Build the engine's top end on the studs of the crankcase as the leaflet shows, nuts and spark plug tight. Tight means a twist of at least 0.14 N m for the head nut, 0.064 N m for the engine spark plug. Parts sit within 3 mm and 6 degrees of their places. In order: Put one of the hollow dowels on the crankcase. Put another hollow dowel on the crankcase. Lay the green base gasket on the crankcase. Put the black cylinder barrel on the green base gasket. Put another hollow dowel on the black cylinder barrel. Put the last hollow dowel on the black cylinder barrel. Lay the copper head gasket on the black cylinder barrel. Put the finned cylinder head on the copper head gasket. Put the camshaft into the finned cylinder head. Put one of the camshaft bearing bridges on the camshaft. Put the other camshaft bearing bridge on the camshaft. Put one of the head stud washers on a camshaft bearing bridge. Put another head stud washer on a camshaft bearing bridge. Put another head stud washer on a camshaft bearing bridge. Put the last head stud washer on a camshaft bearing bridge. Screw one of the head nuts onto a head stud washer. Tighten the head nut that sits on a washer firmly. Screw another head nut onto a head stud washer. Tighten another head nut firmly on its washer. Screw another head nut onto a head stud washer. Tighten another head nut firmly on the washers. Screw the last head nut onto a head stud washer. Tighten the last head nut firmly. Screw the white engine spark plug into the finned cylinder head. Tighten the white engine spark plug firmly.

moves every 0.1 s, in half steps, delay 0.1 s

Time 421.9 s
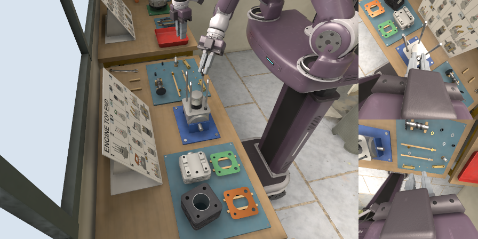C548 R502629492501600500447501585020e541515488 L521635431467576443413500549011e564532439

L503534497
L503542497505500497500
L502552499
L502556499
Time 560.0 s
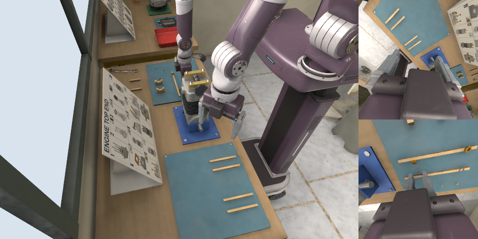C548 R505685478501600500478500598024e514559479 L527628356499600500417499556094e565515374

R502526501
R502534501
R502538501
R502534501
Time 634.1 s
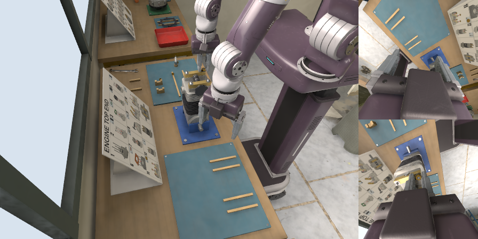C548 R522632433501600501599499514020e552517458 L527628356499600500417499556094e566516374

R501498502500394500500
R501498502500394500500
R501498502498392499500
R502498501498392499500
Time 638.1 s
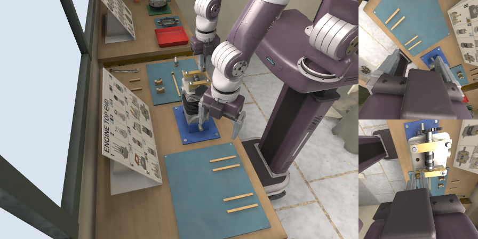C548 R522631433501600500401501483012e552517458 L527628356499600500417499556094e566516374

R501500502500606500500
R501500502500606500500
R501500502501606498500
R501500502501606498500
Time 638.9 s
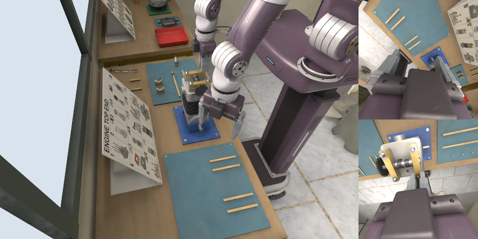C548 R522632433501600501487499599012e552517458 L527628356499600500417499556094e566516374

R501500502500606500500
R501500502500606500500
R501500502500606500500
R501500502502606501500
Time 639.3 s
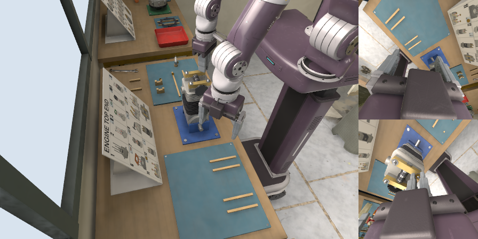C548 R522632433501600500562499578012e552517458 L527628356499600500417499556094e566516374

R501500502502606501500
R501500502500606500500
R501500502500608500500
R501500502500600500510
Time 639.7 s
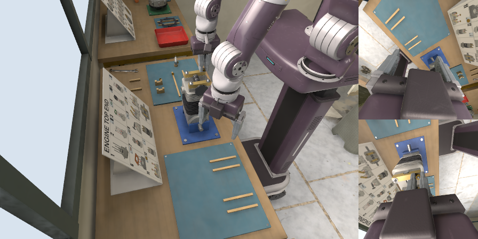C548 R522632433501600501600499509012e552517457 L527628356499600500417499556094e566516374

R501500502500562500508
hold
hold
hold
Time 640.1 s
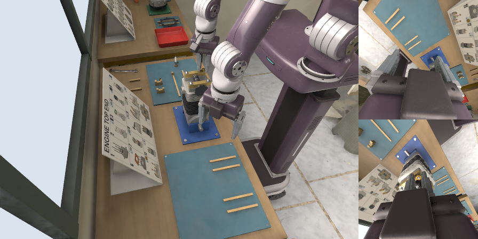C548 R522632433501600501596499472020e552517457 L527628356499600500417499556094e566516374

hold
hold
R501498502500456500500
R501498502500412500500
R501498502499394502500
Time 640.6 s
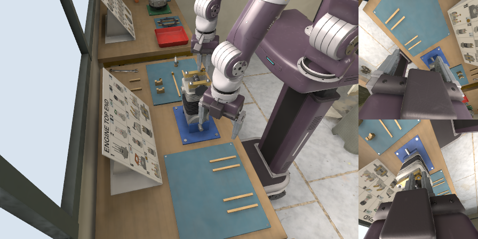C548 R522632433501600501600499494020e552517457 L527628356499600500417499556094e566516374

R502498501500392500500
R502498501500394500500
R501500502498394499500
R501500502498394499500
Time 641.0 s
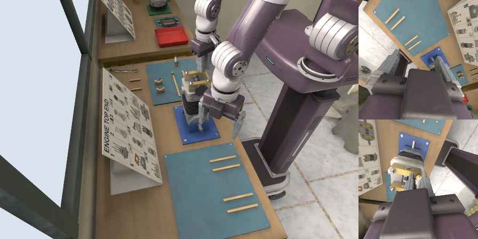C548 R522632433501600501574499568020e552517457 L527628356499600500417499556094e566516374

R501498502500392500500
R501498502500394500500
R502498501500394500500
R502498501500392500500
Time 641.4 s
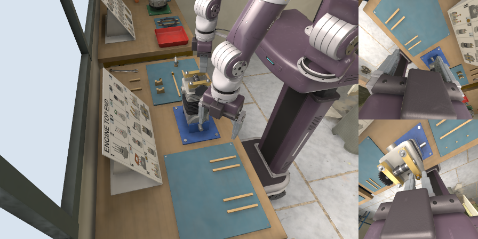C548 R522632433501600501502499600020e552517458 L527628356499600500417499556094e566516374

R501498502500394500500
R501500502500394500500
R503500503500394500500
R504498501498394499500
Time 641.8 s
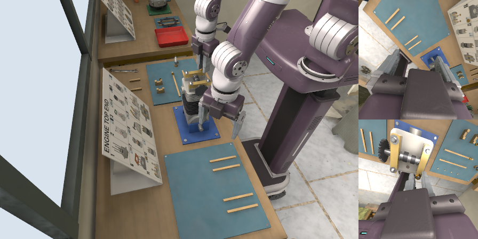C548 R522632433501600501429500570020e552517457 L527628356499600500417499556094e566516374

R502498501498394499500
R501498502499394502500
R501498502499394502500
R501498502500394500500
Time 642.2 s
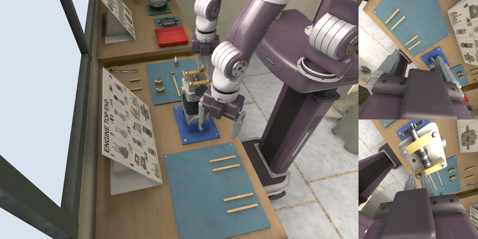C548 R522632433501600500400501498020e552517458 L527628356499600500417499556094e566516374

R501500502500394500500
R501500502500394500500
R502498501500392500500
R502498501499392502500
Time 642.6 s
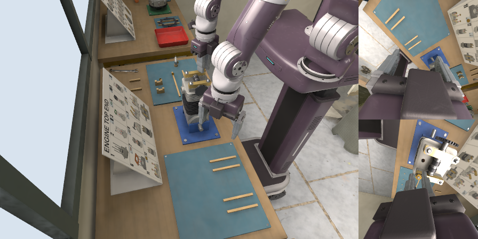C548 R522632433501600501432502427020e552517457 L527628356499600500417499556094e566516374

R501498502498394501500
R501498502498394499500
R501498502500400500500
R502498501500438500500
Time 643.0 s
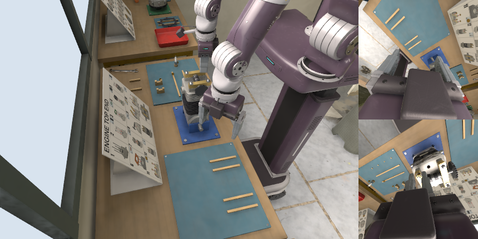C548 R522632433501600501506501400020e552517458 L527628356499600500417499556094e566516374

hold
R501500502
R501500502500500500493
hold
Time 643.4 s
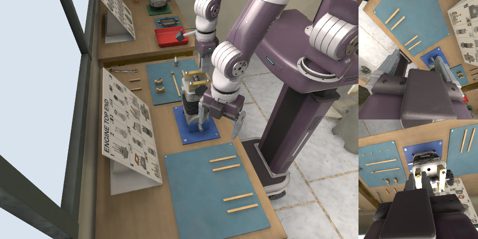C548 R522632433501600501523500403020e552517457 L527628356499600500417499556094e566516374

R501498502499500502495
hold
R501498502500508500500
R501498502500544500500
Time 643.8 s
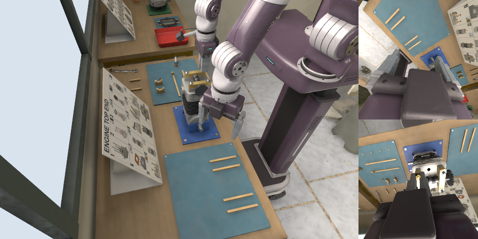C548 R522632433501600501523501403012e552517457 L527628356499600500417499556094e566516374

R501498502500584500496
R501498502500602500500
R501498502500604500500
R501498502500604500500
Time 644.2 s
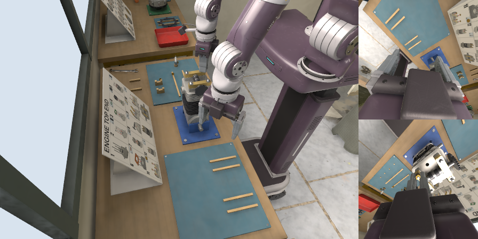C548 R522632433501600500462501407012e552517458 L527628356499600500417499556094e566516374

R501498502500606500500
R501498502500606500500
R501498502500604500500
R501498502500604500500
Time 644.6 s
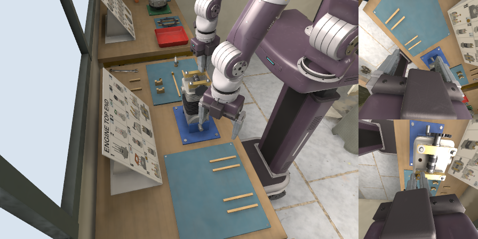C548 R522632433501600500408501462012e552517458 L527628356499600500417499556094e566516374

R501498502500606500500
R501498502501606498500
R501498502501604498500
R501498502500604500500
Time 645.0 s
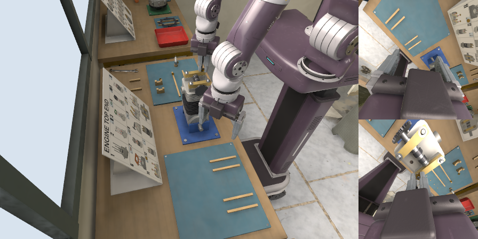C548 R522632433501600501408501539012e552517457 L527628356499600500417499556094e566516374

R501498502500604500500
R501498502500604500500
R501498502500606500500
R501498502500606500500
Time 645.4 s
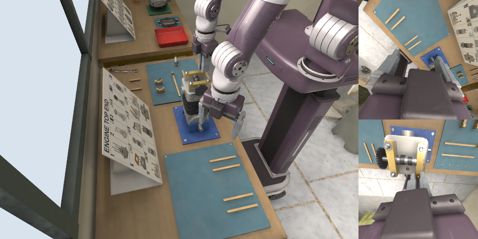C548 R522632433501600500463500593012e552517457 L527628356499600500417499556094e566516374

R501498502502606501500
R501498502502604501500
R501498502500604500500
R501498502500606500500
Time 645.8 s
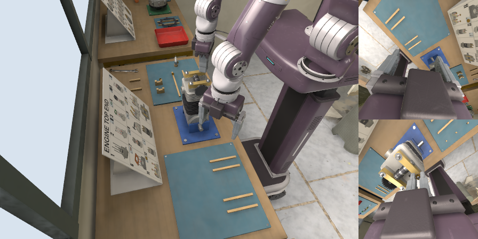C548 R522632433501600501540499592012e552517457 L527628356499600500417499556094e566516374

R501498502500604500500
R501498502500588500500
R501498502500572500500
R501498502500558500500
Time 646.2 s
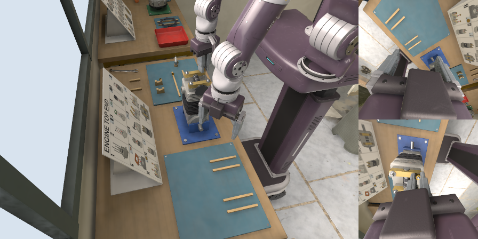C548 R522632433501600501590499544012e552517457 L527628356499600500417499556094e566516374

R501498502500548500500
R501498502500544500500
R501498502500542500500
R501498502500542500500
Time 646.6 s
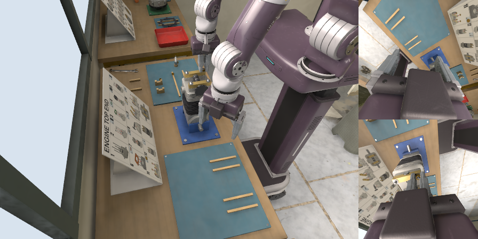C548 R522632433501600500600499510013e552517457 L527628356499600500417499556094e566516374

R501498502500544500500
R501498502500544500504
R502498501500540500500
R502498501500524500500
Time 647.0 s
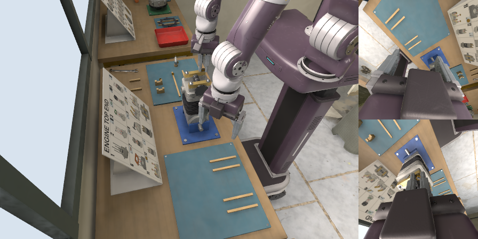C548 R522632433501600500598499479014e552517458 L527628356499600500417499556094e566516374

R502498501500508500500
hold
hold
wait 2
R501498502500500500510
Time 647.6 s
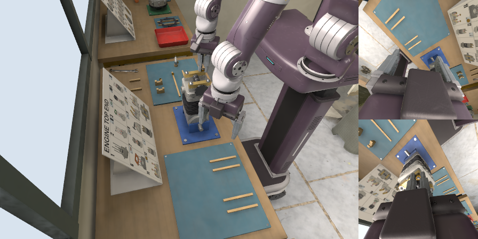C548 R522632433501600501596499472013e552517457 L527628356499600500417499556094e566516374

R501498502500500500507
hold
hold
R502496501
R502490501
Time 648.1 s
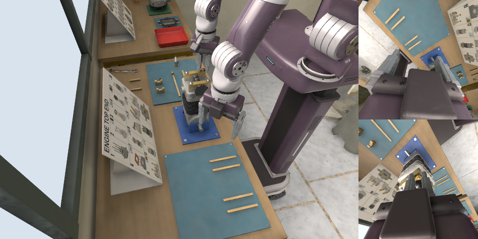C548 R522632433501600501596499472020e552517457 L527628356499600500417499556094e566516374

R501478502
R500466506
R491460516
R481464530
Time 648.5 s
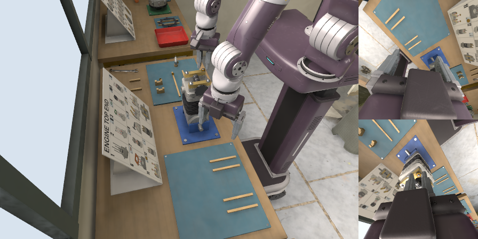C548 R522628434501600500596499472020e554515459 L527628356499600500417499556094e566516374

R469484545500494500503
R459508559502484501500
R451532565502474501500
R451550567502466501500
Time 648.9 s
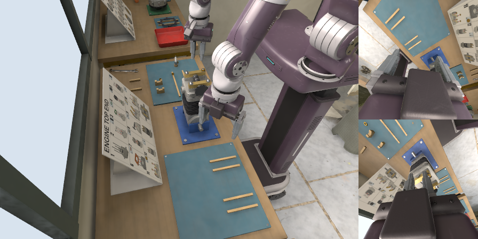C548 R515624442501600500597499477023e552513465 L527628356499600500417499556094e566516374

R453562566501464502500
R455566566499462502500
R455568566499462502500
R455568566501462502500
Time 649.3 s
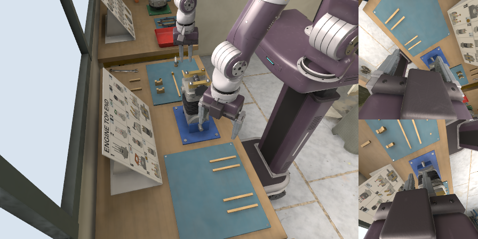C548 R505637456502600500600498503023e540521469 L527628356499600500417499556094e567516374

R453568566501462502500
R454568564501462502500
R454570564501462502500
R455568565501462502500
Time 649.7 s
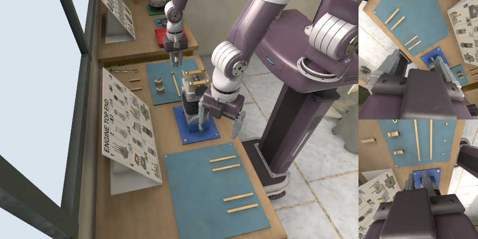C548 R494652470502600500595498531023e527534475 L527628356499600500417499556094e567516374

R455568565501462502500
R453568566501462502500
R453568566499462502500
R454568564499462502500
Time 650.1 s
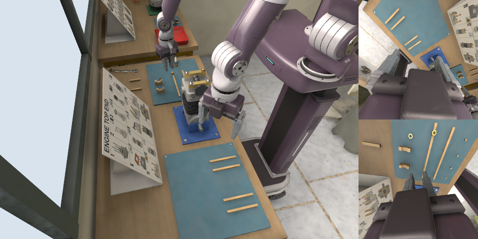C548 R484667484502600500583498556023e517549484 L527628356499600500417499556094e567516375

R456564561501462502500
R463556552501462502500
R472542540501464502500
R482528526501468502500
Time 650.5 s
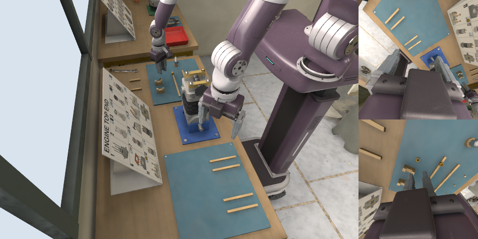C548 R474681497502600500564499577023e512565492 L527628356499600500417499556094e567516375

R490514514501454502500
R496504505501424502500
R500500500499402502500
R502498499500396500500
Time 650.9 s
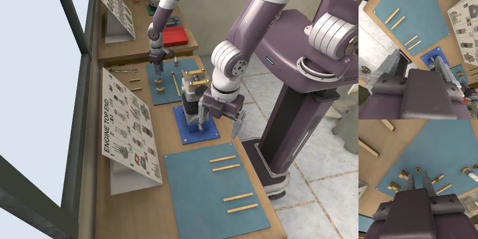C548 R472685500501600500529499596023e511570495 L527628356499600500417499556094e567516375

R502498501500396500500
R500498500500396500500
R502498501500394500500
R502498499500394500500
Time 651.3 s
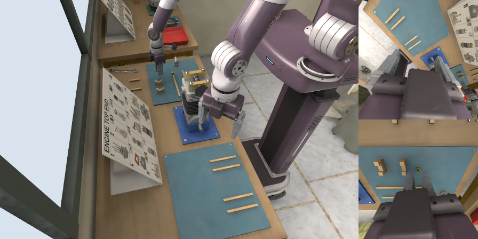C548 R472685500501600500453500588023e511571495 L527628356499600500417499556094e567516375

R502498501500396500500
R502498501499396502500
R502498501499418502500
R502498499500462500500
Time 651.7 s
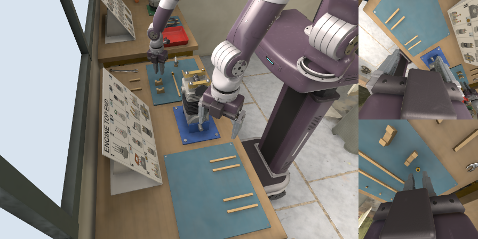C548 R472685500501600500404501528023e511570495 L527628356499600500417499556094e567516375

R502498499500490500500
hold
R502498501
hold
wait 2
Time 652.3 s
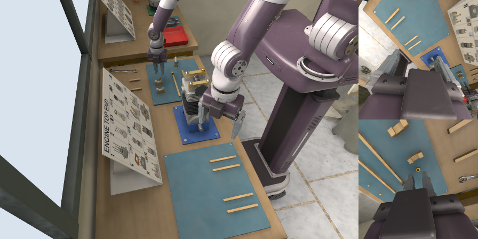C548 R472685500501600500401501511023e511570495 L527628356499600500417499556094e567516375

hold
R502498499
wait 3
R502504499
R502514499
R502526501
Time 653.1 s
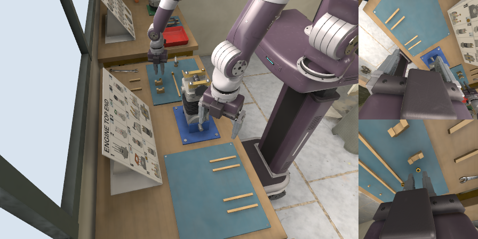C548 R472686500501600500401501511023e511571494 L527628356499600500417499556094e567516375

R500536500500502500500
R501536498
R502532499
R502520501
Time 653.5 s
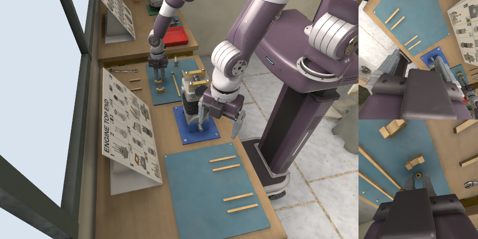C548 R471694500501600500401501512023e510578494 L527628356499600500417499556094e567516375

R502510501
hold
hold
R502498501500500500493
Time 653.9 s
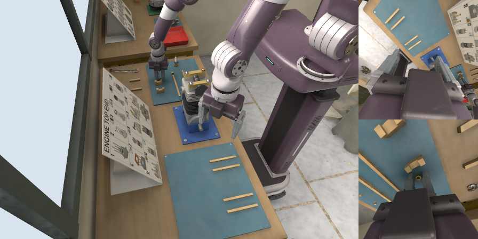C548 R472696500501600500401501512023e510581494 L527628356499600500417499556094e567516375

hold
R502498501500500500493
hold
R502498499500500500496
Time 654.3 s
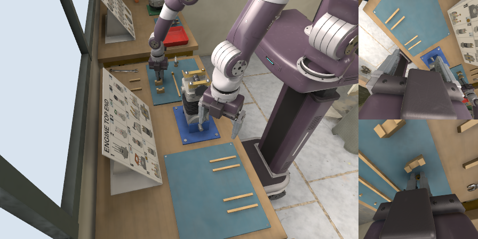C548 R472696500501600500401501512012e510581495 L527628356499600500417499556094e567516375

hold
R502498501500500500496
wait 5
R501490498
R502482499
